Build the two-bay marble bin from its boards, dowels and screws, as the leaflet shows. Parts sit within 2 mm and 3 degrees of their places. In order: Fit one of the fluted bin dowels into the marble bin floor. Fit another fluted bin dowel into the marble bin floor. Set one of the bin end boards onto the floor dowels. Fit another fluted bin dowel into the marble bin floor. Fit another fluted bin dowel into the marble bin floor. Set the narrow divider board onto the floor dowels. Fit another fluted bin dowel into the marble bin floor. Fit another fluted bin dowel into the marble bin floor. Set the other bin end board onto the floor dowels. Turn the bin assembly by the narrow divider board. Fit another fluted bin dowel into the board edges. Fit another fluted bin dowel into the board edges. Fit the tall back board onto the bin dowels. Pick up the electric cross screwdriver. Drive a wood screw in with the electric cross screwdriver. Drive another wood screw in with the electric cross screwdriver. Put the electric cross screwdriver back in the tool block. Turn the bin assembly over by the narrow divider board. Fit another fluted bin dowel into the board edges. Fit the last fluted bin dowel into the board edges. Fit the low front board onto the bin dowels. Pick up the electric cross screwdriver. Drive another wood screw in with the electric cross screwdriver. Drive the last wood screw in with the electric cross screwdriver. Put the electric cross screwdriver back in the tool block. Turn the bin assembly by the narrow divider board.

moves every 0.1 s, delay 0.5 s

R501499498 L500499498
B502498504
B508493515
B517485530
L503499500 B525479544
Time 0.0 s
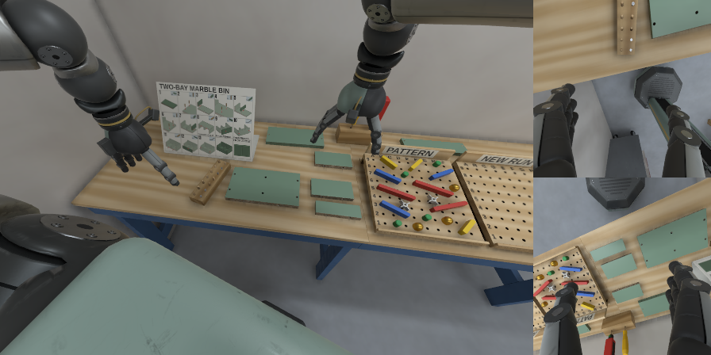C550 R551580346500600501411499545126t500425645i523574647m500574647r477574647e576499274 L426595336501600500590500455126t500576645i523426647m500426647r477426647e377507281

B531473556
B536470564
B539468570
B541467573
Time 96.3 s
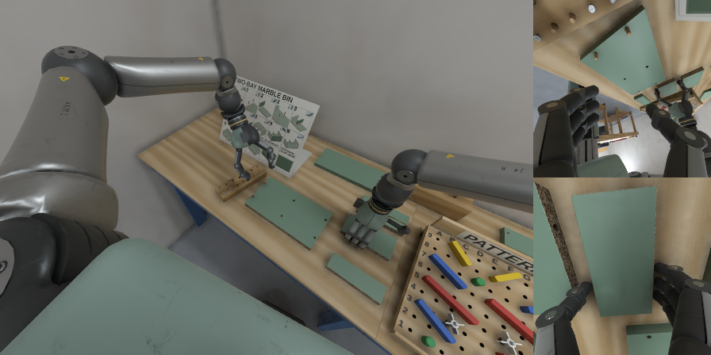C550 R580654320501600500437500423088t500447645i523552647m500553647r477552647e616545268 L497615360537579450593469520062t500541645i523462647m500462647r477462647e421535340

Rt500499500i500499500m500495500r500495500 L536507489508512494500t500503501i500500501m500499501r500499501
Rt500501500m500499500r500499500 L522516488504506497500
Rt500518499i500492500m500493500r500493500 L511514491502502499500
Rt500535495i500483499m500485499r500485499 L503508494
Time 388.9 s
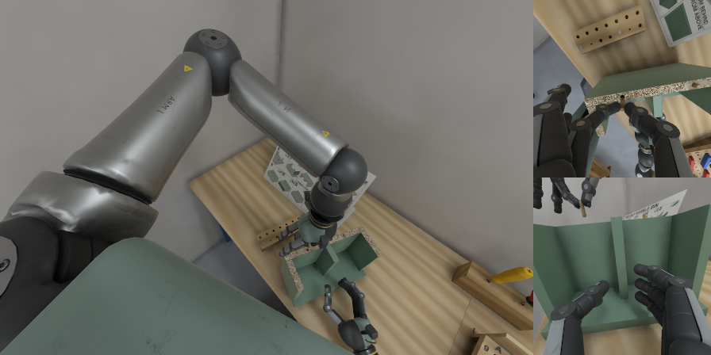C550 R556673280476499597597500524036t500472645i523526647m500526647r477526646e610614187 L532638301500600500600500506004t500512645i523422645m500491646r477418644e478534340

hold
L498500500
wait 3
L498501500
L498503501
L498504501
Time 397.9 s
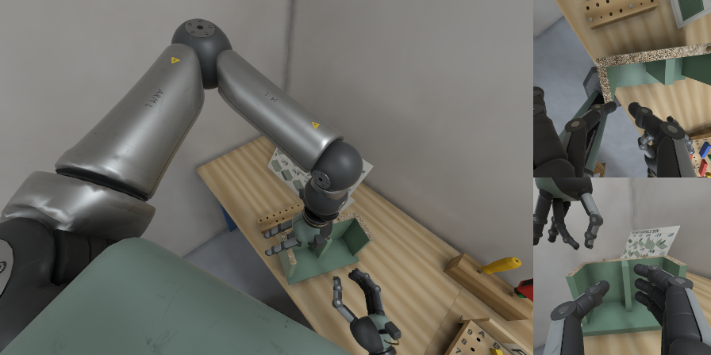C550 R556647280476499597597500524036t500472645i523526647m500526647r477526646e622599182 L528632300500600500600500506017t500518645i523397629m500484647r477398629e474531340

B453446531
B453446531
B455449530
B457451529
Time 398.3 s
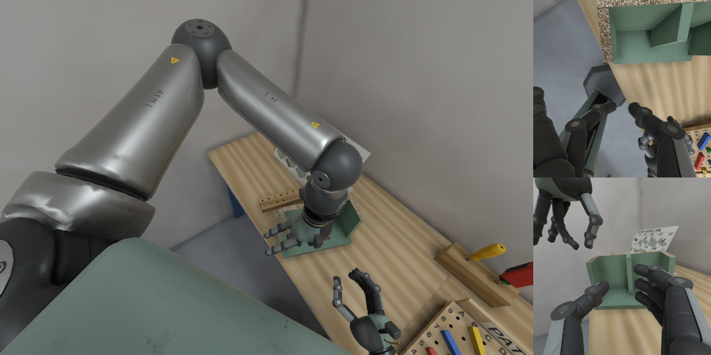C550 R556647280476499597597500524036t500472645i523526647m500526647r477526646e622600182 L527632300500600500600500506017t500518645i523397629m500484647r477398629e474531341

B459453528
B461455527
B465460524
B469465520
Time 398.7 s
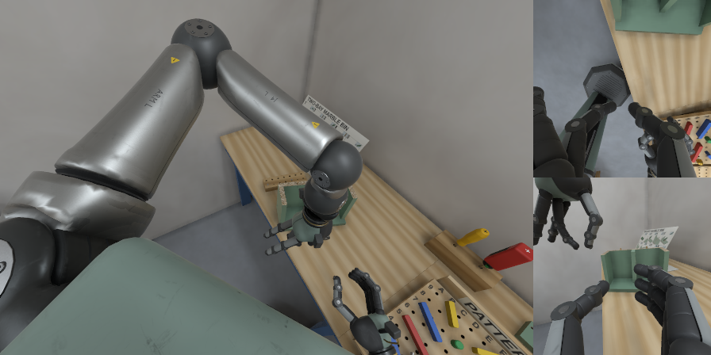C550 R556647281476499597597501524036t500472645i523526647m500526647r477526646e621600183 L527632301500600500600500506017t500518645i523397629m500484647r477398629e473531342

B473470517
B478476515
B483482512
B489488507
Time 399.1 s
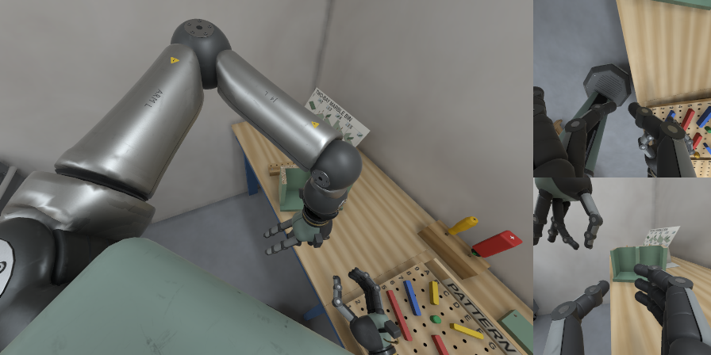C550 R556647281476498597597500524036t500472645i523526647m500526647r477526646e621600183 L527632301500600500600500506017t500518645i523397629m500484647r477398629e473531342

L498500501 B494493504
hold
hold
hold
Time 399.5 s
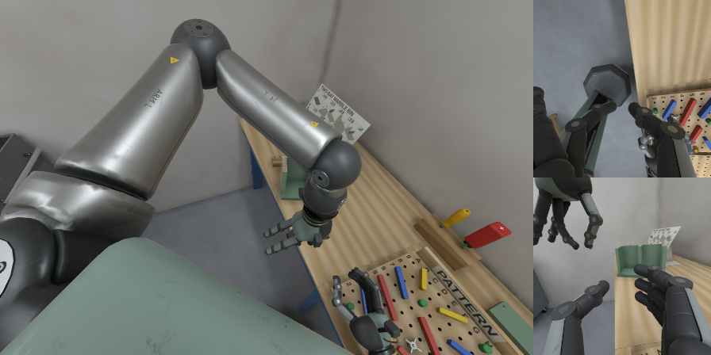C550 R555647281476499597597501524036t500472645i523526647m500526647r477526646e621600184 L527632301500600500600500506017t500518645i523397629m500484647r477398629e472531342

hold
hold
hold
hold
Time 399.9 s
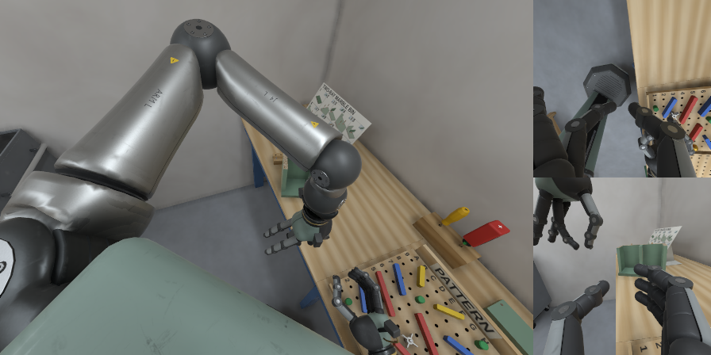C550 R556647281476499597597501524036t500472645i523526647m500526647r477526646e621600183 L527632301500600500600500506017t500518645i523397629m500484647r477398629e473531342

hold
R501499500500500499500i500501500
R513497497499500495500t500496500i500504500m500504500r500504500
R529495494498500489500t500493500i500508500m500507500r500508500
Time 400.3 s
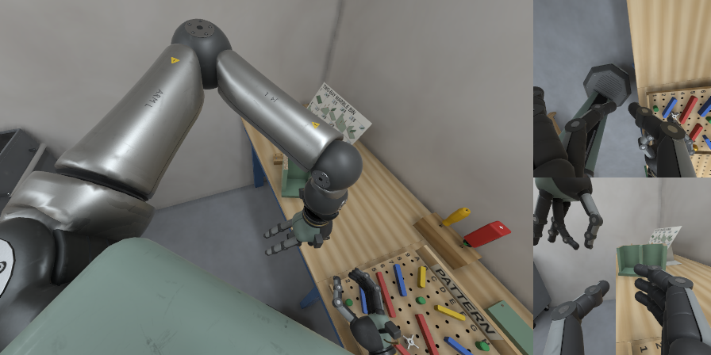C550 R556647280476499597597500524036t500472645i523526647m500526647r477526646e621600183 L527632300500600500600500506017t500518645i523397629m500484647r477398629e473531341

R544493492497499482500t500489500i500510500m500510500r500511500
R554492491495498476500t500488500i500512500m500512500r500512500
R557492490494497471500t500487500i500512500m500512500r500512500
R555492490494495469500t500487500i500512500m500513500r500512500
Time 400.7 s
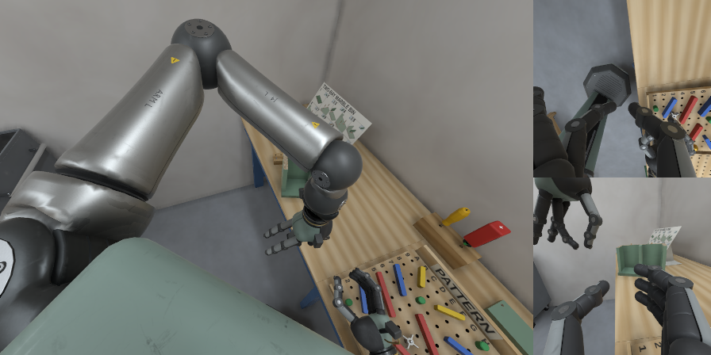C550 R558647280476500597597498524037t500472645i523526647m500526647r477526646e623597181 L527632300500600500600500506017t500518645i523397629m500484647r477398629e473531341

R552492491494494469500t500487500i500512500m500512500r500512500
R549492491494492470500t500487500i500512500m500512500r500512500
R547493490494490470500t500488500i500511500m500511500r500511500
R544496490493489470500
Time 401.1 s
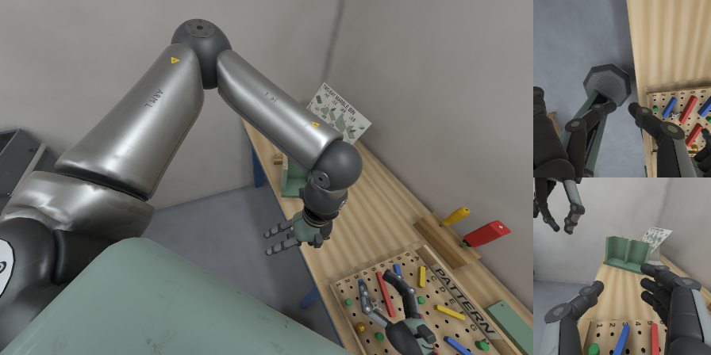C550 R580644276476515596590468528060t500461645i523539647m500538647r477539647e631574176 L527632300500600500600500506017t500518645i523397629m500484647r477398629e473531341

R543497489493488471500
R542498489493487472500
R541499488493485472500
R540500487493484473500
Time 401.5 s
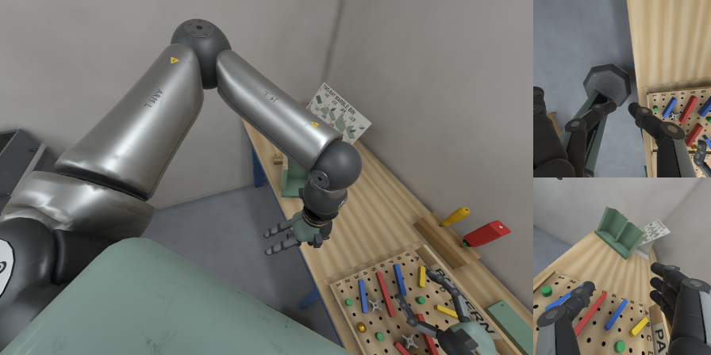C550 R600642272477533591568438540085t500449645i523551647m500551647r477551647e632556171 L527632300500600500600500506017t500518645i523397629m500484647r477398629e473531341

R539501487493483474500
R538503486492482475500
R538504485492480475500
R537504485491479477500
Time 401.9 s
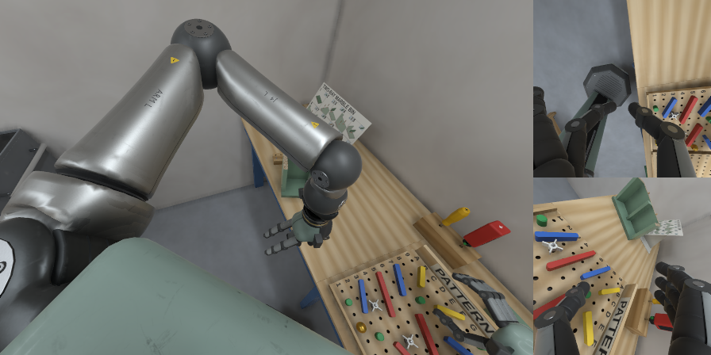C550 R621641266479555581522422559096t500443645i523556647m500556647r477556647e628538166 L527632300500600500600500506017t500518645i523397629m500484647r477398629e473531341

R536505484491478478500
R535507483491477479500
R536509482491476480500
R536510480490475481500
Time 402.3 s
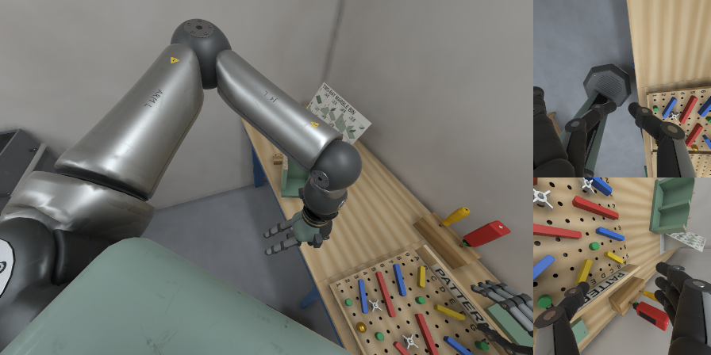C550 R638643260483571568476430567097t500442645i523556647m500556647r477556647e627532167 L527632300500600500600500506017t500518645i523397629m500484647r477398629e473531341

R535511479490475483500
R536513478490474484500
R536514477490473485500
R536515475489473486500
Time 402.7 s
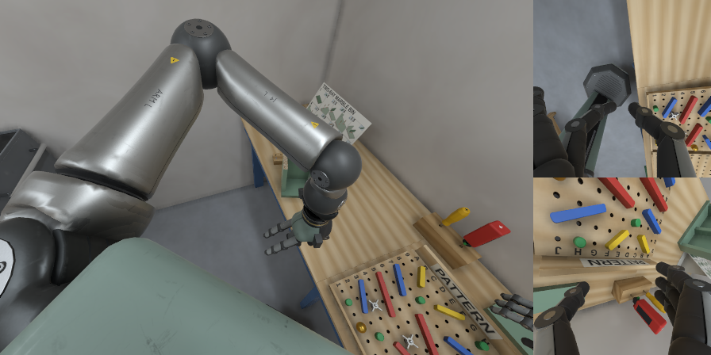C550 R655646252486585551435453560097t500442645i523556647m500556647r477556647e629532170 L527632300500600500600500506017t500518645i523397629m500484647r477398629e473531341

R534515476489476489500
R531513478490479491500
R529513477491479492500e501565509
R528515477491479494500e500554522
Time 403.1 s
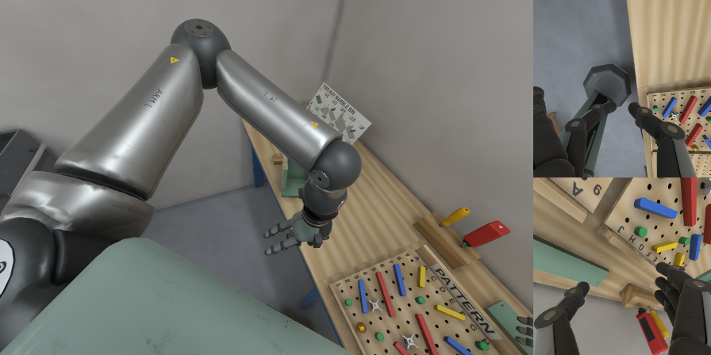C550 R671652242491594533408479533097t500442645i523556647m500556647r477556647e633539175 L527632300500600500600500506017t500518645i523397629m500484647r477398629e473531341

R532515479491479494500e504542535
R529517482491481496500
R526518485492484496500
R522519487494487497500
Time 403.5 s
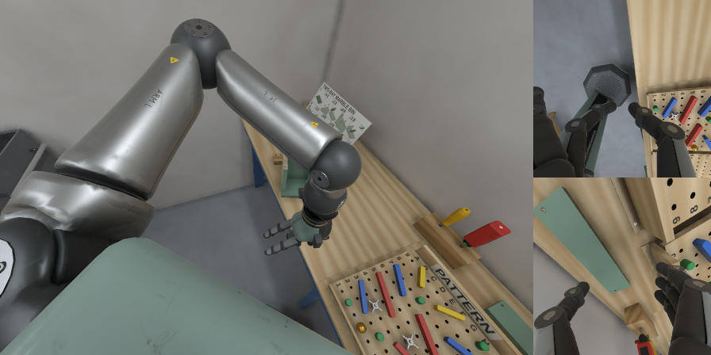C550 R686659232496598517400495503097t500442645i523556647m500556647r477556647e634561177 L527632300500600500600500506017t500518645i523397629m500484647r477398629e472531341

R514517491496492497500
R505514497
R501507499498499498500
hold
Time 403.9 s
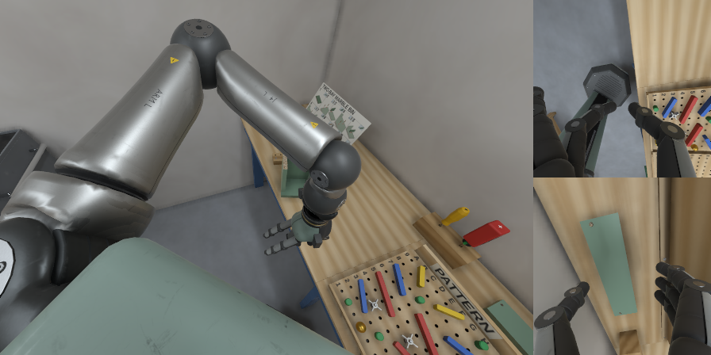C550 R698667222498600504403499476097t500442645i523556647m500556647r477556647e635575193 L527632300500600500600500506017t500518645i523397629m500484647r477398629e472531341

R499498500500500499500
hold
hold
hold
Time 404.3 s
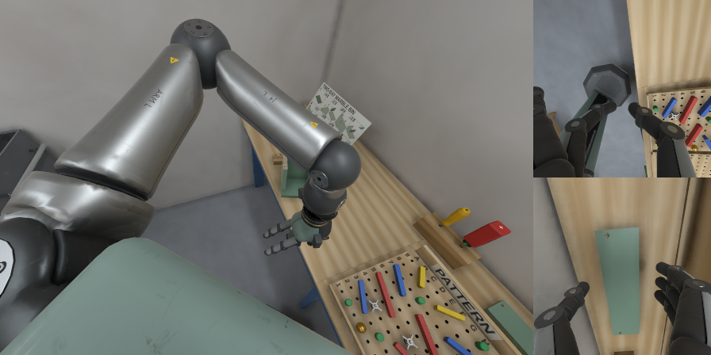C550 R702674220499600500405499469097t500442645i523556647m500556647r477556647e636578204 L527632300500600500600500506017t500518645i523397629m500484647r477398629e472531341

hold
R496497499
hold
hold
hold
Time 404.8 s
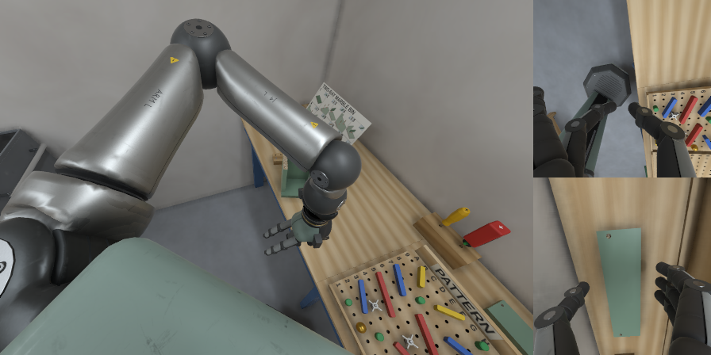C550 R703674220500600500405500469097t500442645i523556647m500556647r477556647e636578204 L527632300500600500600500506017t500518645i523397629m500484647r477398629e472531341

R494503507
R491508515
R490511520
R490512521
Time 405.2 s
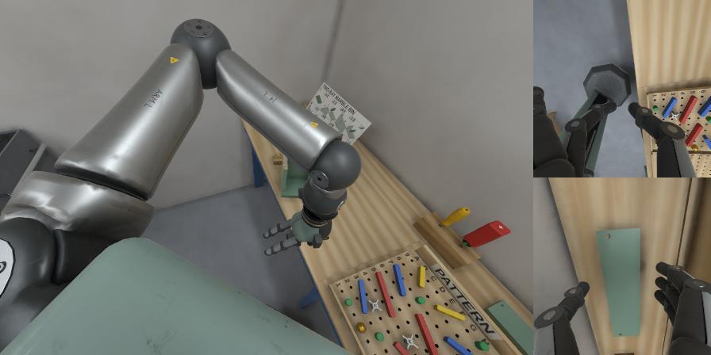C550 R703674220500600500405500469097t500442645i523556647m500556647r477556647e636578203 L527632300500600500600500506017t500518645i523397629m500484647r477398629e472531341

R490512521
R490512519
R492511514500501499500
R494510508
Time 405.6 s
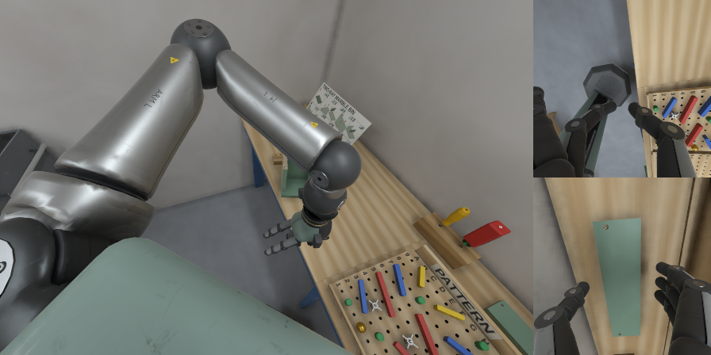C550 R701677225500600500405500469097t500442645i523556647m500556647r477556647e635580205 L527632300500600500600500506017t500518645i523397629m500484647r477398629e472531341

R496508503
R498507501
R497506500
R497504500e497500524
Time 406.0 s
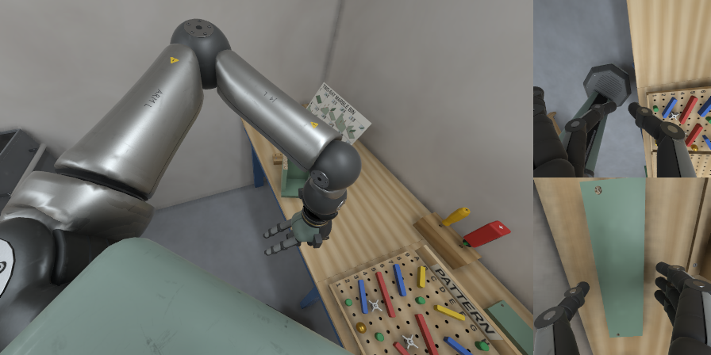C550 R698682233500600500405500469097t500442645i523556647m500556647r477556647e634582209 L527632300500600500600500506017t500518645i523397629m500484647r477398629e472531341

R497502499e497499524
Re498499518
hold
R497498499
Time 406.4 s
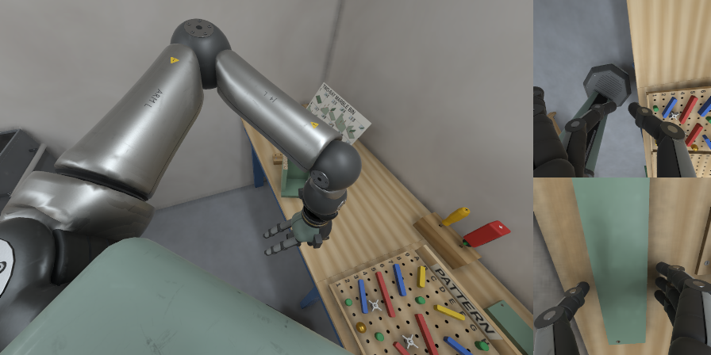C550 R698687234500600500405500470097t500442645i523556647m500556647r477556647e633585216 L527632300500600500600500506017t500518645i523397629m500484647r477398629e472531341

hold
hold
hold
hold
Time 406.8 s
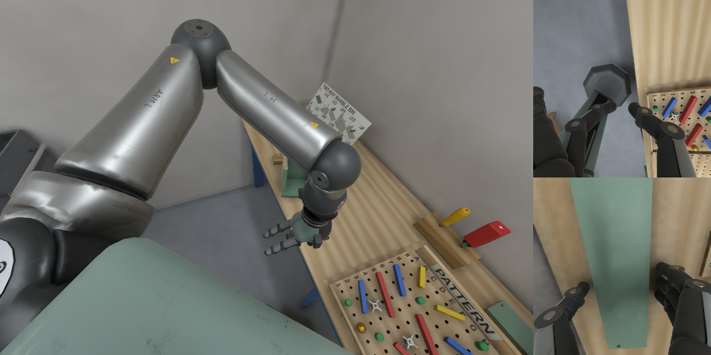C550 R698688234500600500405500470097t500442645i523556647m500556647r477556647e632584223 L527632300500600500600500506017t500518645i523397629m500484647r477398629e473531341

R496498499500501500500t500505500i500498500m500498500r500497500e500501495
Rt500506500i500496500m500496500r500495500e501501490
hold
R496498498500499499500i500496500m500496500r500495500
Ri500496500m500496500r500495500
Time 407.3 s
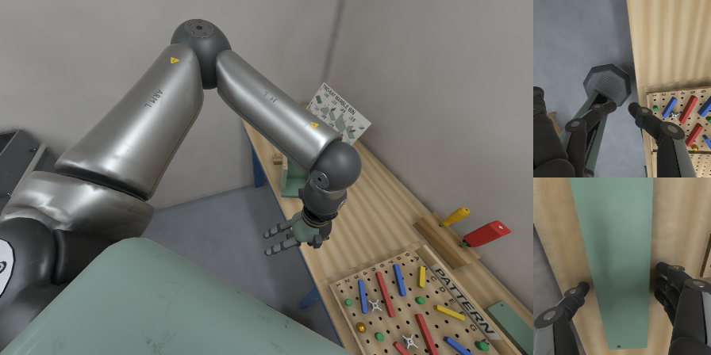C550 R698689234500600500405500470097t500442645i523556647m500556647r477556647e632584223 L527632300500600500600500506017t500518645i523397629m500484647r477398629e473531341

R497498499i500496500m500496500r500495500
Rt500502500i500496500m500496500r500495500
R497498500500500500500t500503500i500496500m500496500r500495500
Rt500504500i500496500m500496500r500495500
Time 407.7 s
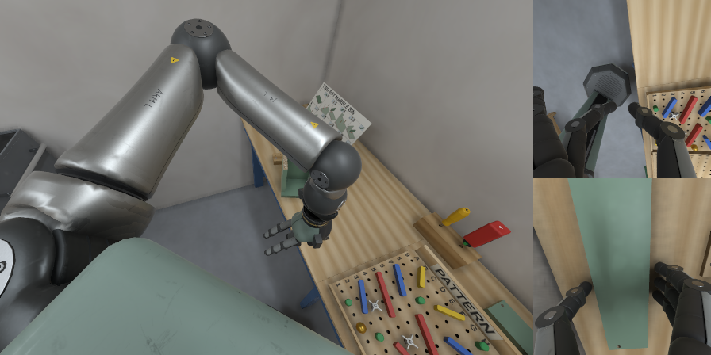C550 R698689234500600500404500470089t500447645i523553647m500553647r477552647e633585217 L527632300500600500600500506017t500518645i523397629m500484647r477398629e473531341

Rt500504500i500496500m500496500r500495500
Rt500504500i500495500m500495500r500495500
Rm500495500r500495500
R498498499t500503500i500495500m500495500r500501500
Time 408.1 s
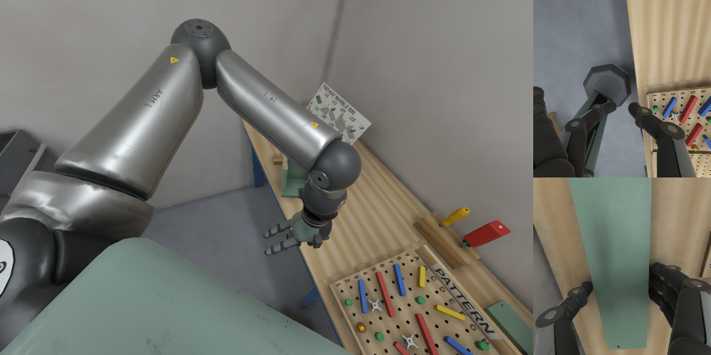C550 R698688234501600500405501470084t500448645i523549647m500550647r477547647e633585216 L527632300500600500600500506017t500518645i523397629m500484647r477398629e473531341

Rt500499500i500495500m500495500r500501500
Ri500495500m500495500
R497497499t500501500i500500499m500500499r500499500
R497490499t500518498i500493499m500493499r500491499
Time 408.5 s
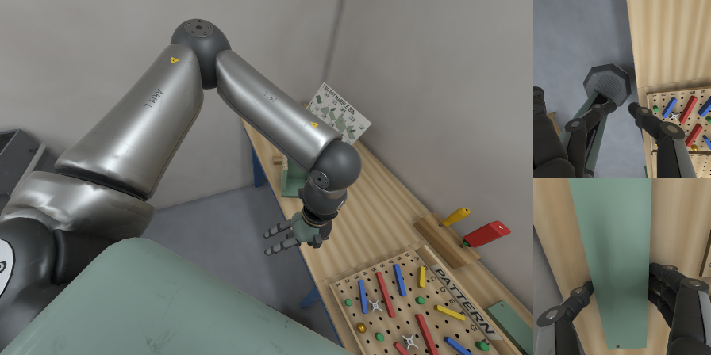C550 R698688234501600500405501470076t500451645i523544647m500545647r477542647e633585217 L527632300500600500600500506017t500518645i523397629m500484647r477398629e473531341

R497481499t500535494i500486498m500486498r500483498
R497472498t500544488i500479497m500479497r500478497e504492475
R496468498i500478497m500478497
R497472498t500543487i500475496m500475496r500475496
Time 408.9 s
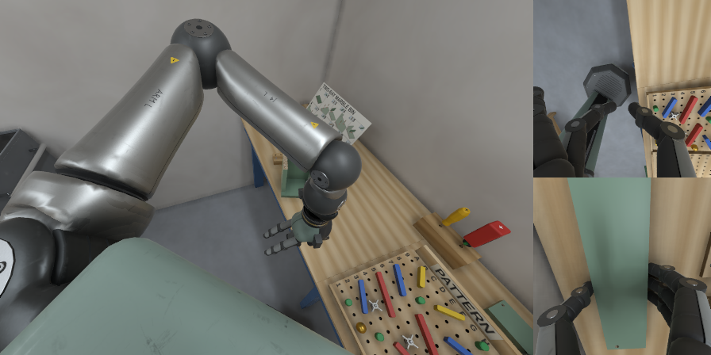C550 R698688234501600500405501470073t500451645i523541647m500541647r477543647e633585217 L527632300500600500600500506017t500518645i523397629m500484647r477398629e473531341

R497482499
Rt500542488
R498497500
hold
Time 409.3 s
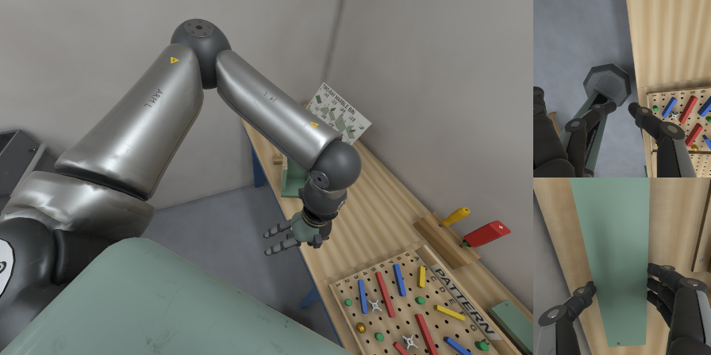C550 R698682235501600500405501470069t500455645i523541646m500541646r477541646e634582208 L527632300500600500600500506017t500518645i523397629m500484647r477398629e472531341

hold
B501501499
B505505496
B513514490
